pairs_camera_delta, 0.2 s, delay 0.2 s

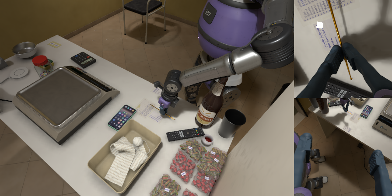R 135 -602 841, -4 100 0, -97 -4 24, 100. L 79 62 849, -12 60 79, 62 -58 53, 1. Camera 1483, 3 -66 -75

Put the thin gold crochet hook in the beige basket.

R: position x=+0 y=+0 z=+0 | L: position x=+0 y=-10 z=-11 rotation rx=+0.0 ry=+0.0 rz=-0.1 grip=-1
